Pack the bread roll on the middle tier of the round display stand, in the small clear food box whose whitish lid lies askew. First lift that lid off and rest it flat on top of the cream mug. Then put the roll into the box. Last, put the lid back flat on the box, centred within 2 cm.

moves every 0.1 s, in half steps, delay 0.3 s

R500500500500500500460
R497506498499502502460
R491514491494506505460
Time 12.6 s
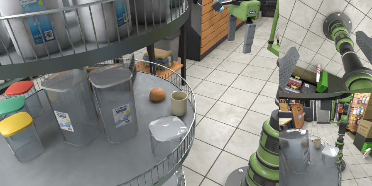C532 R575580436500600500489500599104

R483524486487512511460
R475534480482518514460
R470540474478522517460
R469540471477524518465
R468540470478526521500
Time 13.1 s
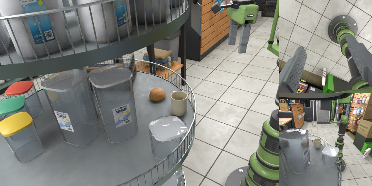C532 R572585433493599492497507600057

R466538468481526521500
R466538468482526522500
R466538468482528522500
R466540471484528523500
R466540476484528523500
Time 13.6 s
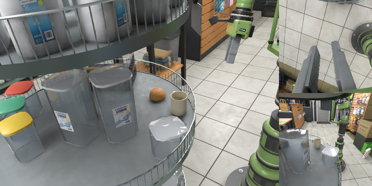C532 R564594426475595479514525596022

R465542477483526524500
R463542479481526523500
R463542479481526521500
R465540477478524521500
R467538474477522523500
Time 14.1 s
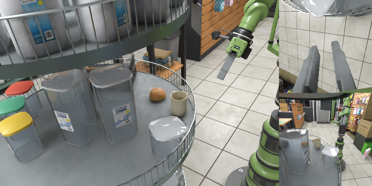C532 R555605419451583475530544585022

R470534476478522521500
R469534478478524521500
R468534480478526521500
R471532482481526521500
R474532481484526523500
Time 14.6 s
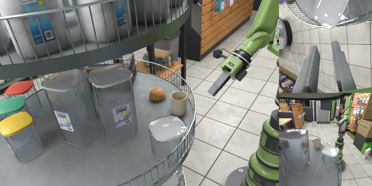C532 R546616413431567473537565566022

R477532484485526524500
R478532487485528524500
R482530487487528522500
R484528488487528522500
R486530488485528524500
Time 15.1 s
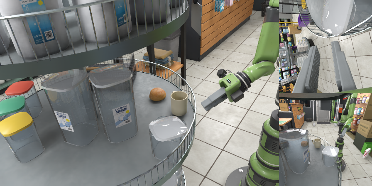C532 R539624409414548482536582545022

R486530488485526524500
R486530488485526524500
R485530490484526523500
R485530490484524523500
R484528491484524526500
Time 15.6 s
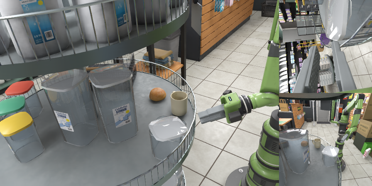C532 R535632406404527500526593525022

R483530496484524526500
R484530498484524523500
R488524499486520520500
R494518501491514513500
R499512502495508507500
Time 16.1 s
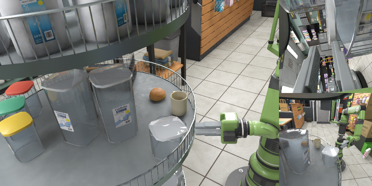C532 R530640404402507520508599507022

hold
hold
R497500500
R493498503
R487498505
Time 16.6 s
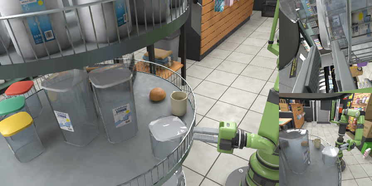C532 R529644404404500529500600500022

R479496509
R472494512
R473494510
R481496506499498502478
R489496505
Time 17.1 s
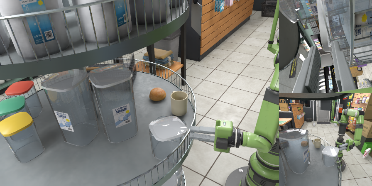C532 R526643405404500529500600501022

R496496502500500500500
R498498499
R498498499
R500492500
R501482506
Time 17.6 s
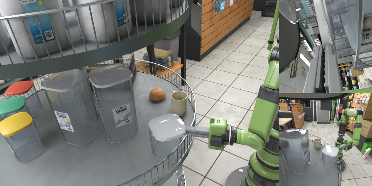C532 R522642407404500529500600500002

R504470522500494500500
R505464545502490501500
R509470570502486501500
R513482588501482498500
R516494598502478497500
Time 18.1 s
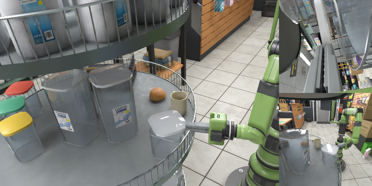C532 R523637410403500526500600500001

R519502602501478496500
R520506603502478494500
R521508601500478493500
R525514596500478493500
R529522594500480493500
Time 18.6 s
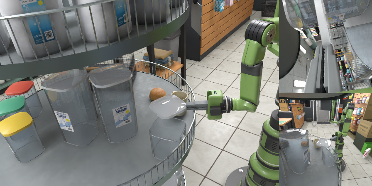C532 R527635433400503508503600502001

R536524594499480494500
R543526592500482497500
R548524588497484500500
R548522581498488503500
R540514561498492506500
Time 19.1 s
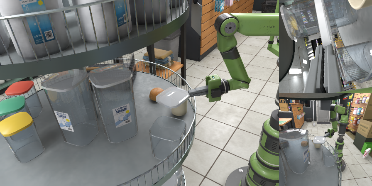C532 R535639459401509489509600502001

R529508538
R514504518499498502500
hold
hold
R500500500
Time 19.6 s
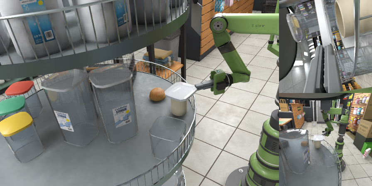C532 R545643475402506481506600502001

hold
R499504502
R500508503
R502514504
R501518506
R501516506
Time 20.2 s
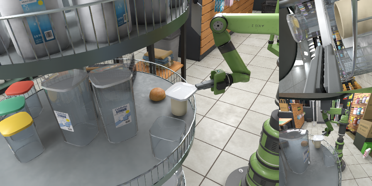C532 R545644475402506480506600501001

R500512503500500500524
hold
R500502500
hold
hold
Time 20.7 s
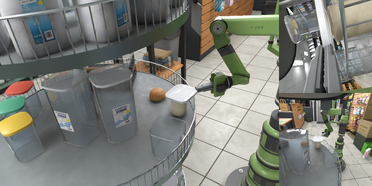C532 R545648476402506480506600501001

hold
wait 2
R510500503
R521498505
R530496514502502494500
R531496522505506486500
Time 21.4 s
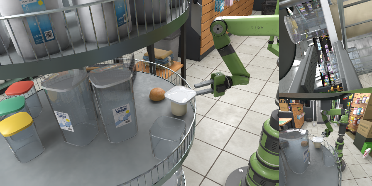C532 R545648476402506480506600501030

R518496530508508479500
R504498535512508472500
R490498535512506469500
R481498533512506469500
R472498532512504469500
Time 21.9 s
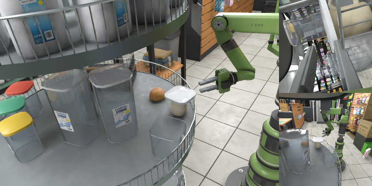C532 R552647481403516484515599504030

R467496533511504471500
R464496533511504471500
R465498532511506471500
R465500532511506474500
R462502532510504473540
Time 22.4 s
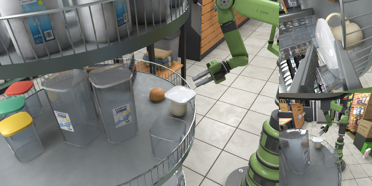C532 R546646489410542492541590514030

R462506532511504471540
R462508529512506469540
R460510525512506469540
R455512525511504471540
R455514522509504470538
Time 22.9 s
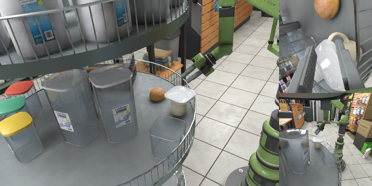C532 R536646498423564500562575520038

R454514519509506470500
R454516516508506469500
R460518515506504467500
R462522515503502468500
R467526516500502468500
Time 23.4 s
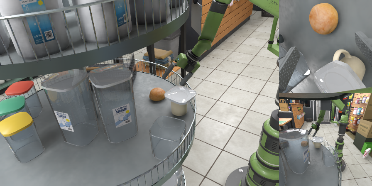C532 R524649504443581510581554524104

R468530514498500469500
R466528513496498470500
R469526510498498472500
R474520506500498476500
R480514503500498483500
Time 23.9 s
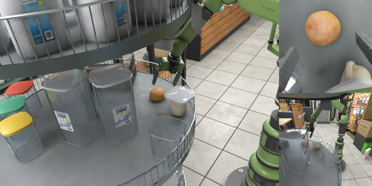C532 R514655508469594513593527524103

R489508502500500490500
hold
hold
R498500499500500500500
hold
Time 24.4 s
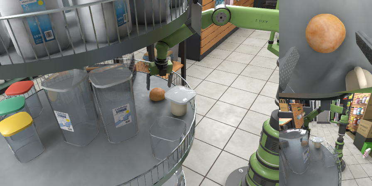C532 R508660509488599512596509525103

hold
R499506502
R498514503
R497526505500498497500
R497536505500496497500
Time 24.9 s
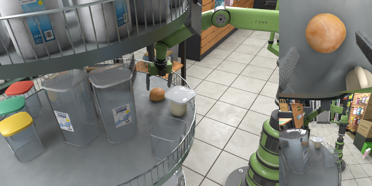C532 R508660509488599512596509525103

R497542505501494498500
R494540505501496498500
R495530504501496498500
R498520503
R499510502
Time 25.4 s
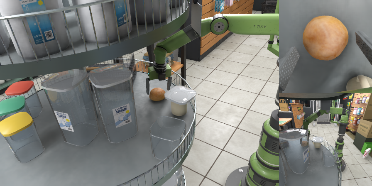C532 R507668510489599511596507527103

R499504502500500500500
hold
R500500500500500500470
hold
hold
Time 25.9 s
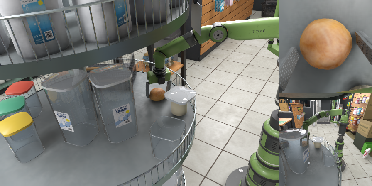C532 R506672511490599512595506529103

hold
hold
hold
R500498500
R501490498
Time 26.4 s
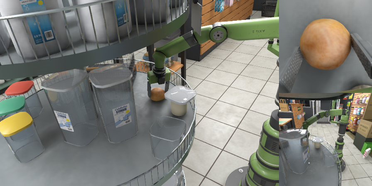C532 R506672511490599512595506529078

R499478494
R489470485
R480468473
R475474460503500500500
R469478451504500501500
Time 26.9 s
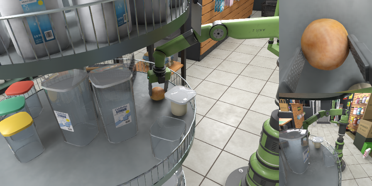C532 R506669510490599512595506529074

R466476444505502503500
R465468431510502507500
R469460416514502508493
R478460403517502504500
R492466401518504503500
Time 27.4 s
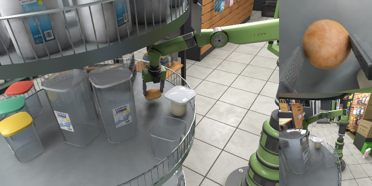C532 R499663500489598514596506529080

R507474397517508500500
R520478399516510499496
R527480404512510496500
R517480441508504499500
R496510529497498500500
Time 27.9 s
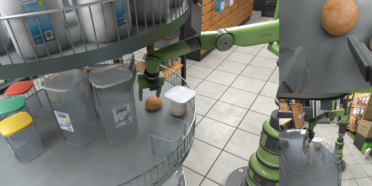C532 R495654475486595529596506526073

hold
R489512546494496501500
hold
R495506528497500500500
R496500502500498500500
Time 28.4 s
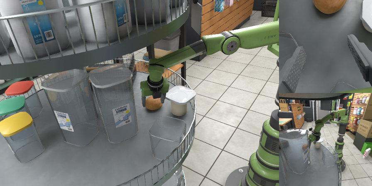C532 R499652463489593535597503522074

R495506507503492500500
R492514511503484500500
R486520517504474498500
R483524520505468496500
R484522523506464495500
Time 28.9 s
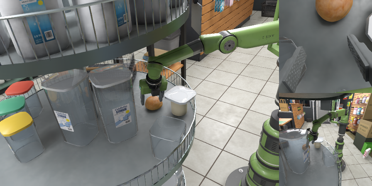C532 R498654469488594533597503526074

R487518525505462493500
R490512527501462491500
R491508530500462490500
R492504531500462490500
R494502533501464491530
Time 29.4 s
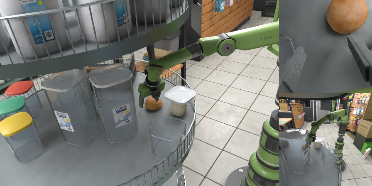C532 R494659474482593533585498552074

R495498531501464491500
R496500529500462490500
R497500525497462490500
R500504524497462490500
R502506521496464492500
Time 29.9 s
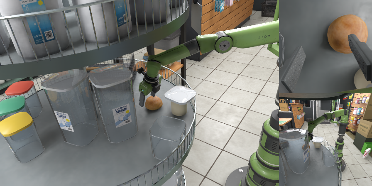C532 R492660482480594527562491578082

R506510519493464493500
R507510517492464494500
R509512519492464494500
R511514515490462493500
R515514513490462493500
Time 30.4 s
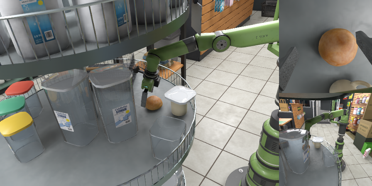C532 R493662489480597515528491596104

R516510512493462495500
R517506510495462497500
R521502508495464497500
R524498505497468498500
R520494502498474499500
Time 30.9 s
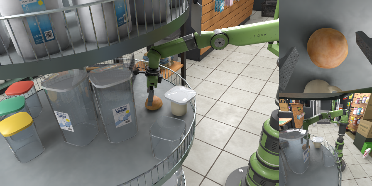C532 R496665492482598502497497600104

R516494502498484499500
hold
hold
hold
R498508499
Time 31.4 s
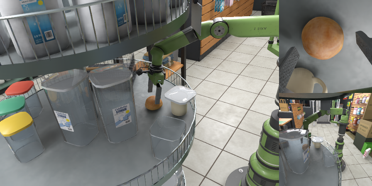C532 R501664494484599495472500596104

R498518496
R497530493
R496536492501498498500
R495532494
R496522495
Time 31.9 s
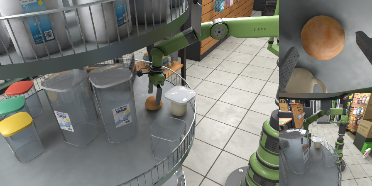C532 R501667493485599495472501596104

R498510499
hold
hold
R500500500502500501470
hold
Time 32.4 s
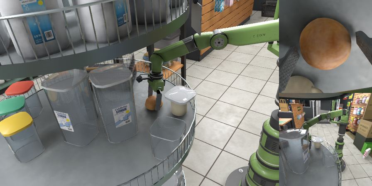C532 R500673492486599495471500596104

hold
hold
hold
hold
R500498500
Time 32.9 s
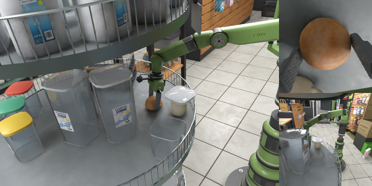C532 R500673492485599496471500596079

R500490500
R498480496
R491470479506500499500
R486468458511502498500
R482474436521504498500
R487484422528504498500
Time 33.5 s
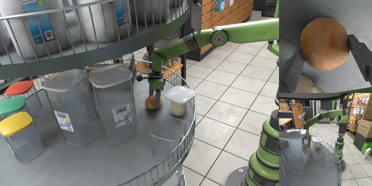C532 R500670491485599496471499596074

R494488412532502500500
R498484413533502502500
R503472416530502502500
R506458419525502503500
R506438426519502504500
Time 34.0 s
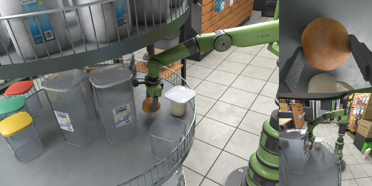C532 R497665475486598516473481594074

R509428435512502504500
R510418441504502501500
R513418443494500498500
R518424437485498497500
R525434427477498494500
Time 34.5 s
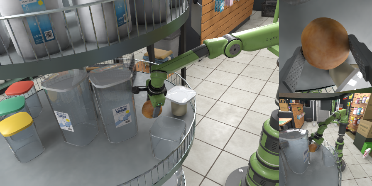C532 R498652454484592536476461589074

R531458414471498492500
R537478403467498491500
R539498400468498490500
R539510407470498491500
R532514427476498493500
